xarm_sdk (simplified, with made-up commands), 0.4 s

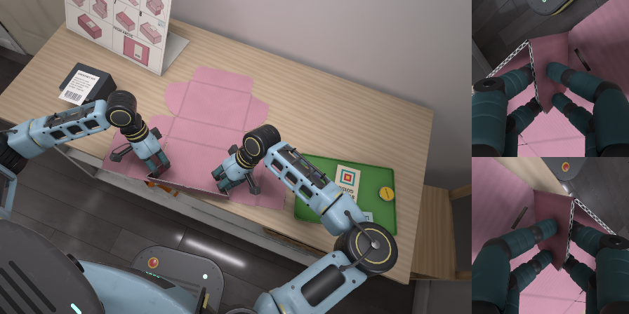R 401 -129 59, -24 32 -92, -59 70 40, 0, tips 19 -1 128, 19 13 132, -19 11 132, -19 -5 131. L 397 64 61, -24 -33 -92, 57 72 -40, 0, tips 19 3 127, 19 -11 132, -19 -7 132, -19 9 131. Base. Camera 154 -176 862, 38 4 -92, 24 -97 6
right.set_servo_cartesian([400.8, -129.1, 58.9, 156.4, 0.9, -140.2])
right.set_gripper_position(0)
right.move_thumb(18.8, -0.7, 127.6)
right.move_index(18.6, 13.0, 132.0)
right.move_middle(-18.6, 11.3, 132.0)
right.move_ring(-18.6, -5.0, 130.8)
left.set_servo_cartesian([396.7, 64.1, 60.6, -156.2, 0.8, 142.0])
left.set_gripper_position(0)
left.move_thumb(18.7, 3.0, 127.2)
left.move_index(18.6, -10.8, 132.1)
left.move_middle(-18.6, -7.2, 131.7)
left.move_ring(-18.6, 9.1, 130.6)
base.move(0.0, 0.0, 0.0)

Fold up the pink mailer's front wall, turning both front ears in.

right.set_servo_cartesian([397.1, -121.6, 54.1, 154.4, 2.0, -132.2])
right.move_thumb(18.0, -2.8, 130.2)
right.move_index(18.6, 3.5, 128.8)
right.move_middle(-18.6, 1.8, 127.7)
right.move_ring(-17.6, 2.0, 126.9)
left.set_servo_cartesian([394.6, 56.3, 54.4, -154.1, 1.9, 133.8])
left.set_gripper_position(4)
left.move_thumb(17.8, 8.2, 130.6)
left.move_index(19.6, -0.5, 129.0)
left.move_middle(-17.6, 1.6, 127.4)
left.move_ring(-17.6, 2.1, 127.6)
base.move(0.0, 0.1, 0.0)
